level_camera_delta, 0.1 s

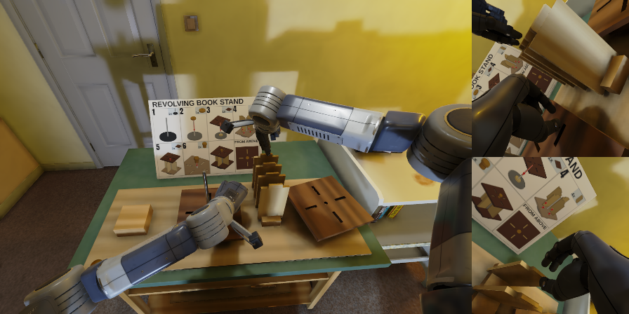R 97 409 526, 26 97 2, -8 0 100, 15, tips 15 32 124, 24 62 126, 6 62 125, -10 40 66, -21 39 60. L -3 526 402, -7 91 41, -48 33 -81, 2, tips 15 -34 124, 16 -59 125, 6 -44 74, -10 -40 66, -21 -39 60. Base. Camera 605, 0 64 77, 100 0 0

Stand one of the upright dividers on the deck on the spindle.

R500504500500500500501t500499500i500500500m500500500r500500499l500500500 L500504500t500500500i500499500m500500501r500500501l499501500 B500500500
